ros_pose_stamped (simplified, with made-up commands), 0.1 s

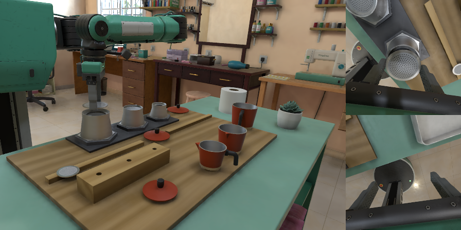R 380 -197 266, 1 0 -100, 0 -100 0, 110. L 428 167 135, 0 0 -100, 83 -56 0, 71. Base. Camera 1099 -144 337, -69 65 -31, 67 74 6
right_pose: {position: {x: 0.3804, y: -0.1973, z: 0.2665}, orientation: {x: 1.000, y: 0.000, z: 0.003, w: 0.001}}
right_gripper: {position: 0.1100}
left_pose: {position: {x: 0.4281, y: 0.1674, z: 0.1354}, orientation: {x: 0.883, y: 0.470, z: -0.001, w: 0.000}}
left_gripper: {position: 0.0710}
base: {forward: 0.0000, left: 0.0000, turn_left: 0.000}

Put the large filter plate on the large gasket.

right_pose: {position: {x: 0.3802, y: -0.1974, z: 0.2665}, orientation: {x: 1.000, y: 0.000, z: 0.003, w: 0.001}}
left_pose: {position: {x: 0.4273, y: 0.1686, z: 0.1262}, orientation: {x: 0.883, y: 0.470, z: -0.001, w: 0.000}}
left_gripper: {position: 0.0683}
